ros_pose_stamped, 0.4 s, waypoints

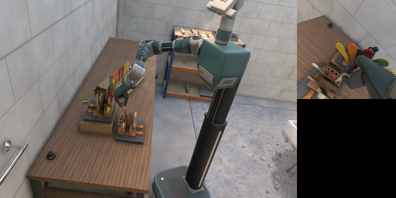R 504 -143 194, -21 7 -98, 91 -36 -22, 1, tips 15 37 124, 24 53 125, 5 53 126, -10 43 56, -22 42 51. Base. Camera 859 897 960, -37 -75 -54, -92 36 13
pose: {position: {x: 0.5044, y: -0.1426, z: 0.1940}, orientation: {x: -0.821, y: -0.561, z: 0.068, w: 0.086}}
gripper: {position: 0.0008}
thumb: {thumb_x: 0.0147, thumb_y: 0.0374, thumb_z: 0.1242}
index: {index_x: 0.0240, index_y: 0.0532, index_z: 0.1255}
middle: {middle_x: 0.0051, middle_y: 0.0531, middle_z: 0.1256}
ring: {ring_x: -0.0100, ring_y: 0.0426, ring_z: 0.0560}
little: {little_x: -0.0219, little_y: 0.0421, little_z: 0.0508}
base: {forward: 0.0000, left: 0.0000, turn_left: 0.000}

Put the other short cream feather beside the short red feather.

pose: {position: {x: 0.5086, y: -0.1420, z: 0.1912}, orientation: {x: -0.825, y: -0.558, z: 0.056, w: 0.066}}
gripper: {position: 0.0000}
thumb: {thumb_x: 0.0159, thumb_y: 0.0550, thumb_z: 0.1179}
index: {index_x: 0.0219, index_y: 0.0449, index_z: 0.1222}
middle: {middle_x: 0.0050, middle_y: 0.0448, middle_z: 0.1214}
ring: {ring_x: -0.0101, ring_y: 0.0429, ring_z: 0.0558}
little: {little_x: -0.0215, little_y: 0.0421, little_z: 0.0507}
base: {forward: 0.0001, left: 0.0000, turn_left: 0.000}
